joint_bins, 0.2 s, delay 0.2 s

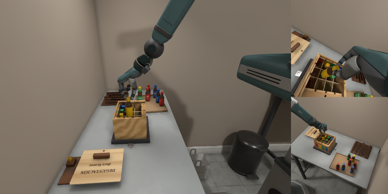R joints -71 50 98 -5 0, 246 586 995, 0 -1 -100, 33 95 -1, 7, tips 15 30 124, 16 60 126, 6 44 70. Torso joints 810. Base. Camera -320 537 1254, 91 -5 -42, -6 -100 -1

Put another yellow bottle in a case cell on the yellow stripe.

128 142 122 120 128 0 128 128 128 128 128 128 128 128 128 128 128 128 128
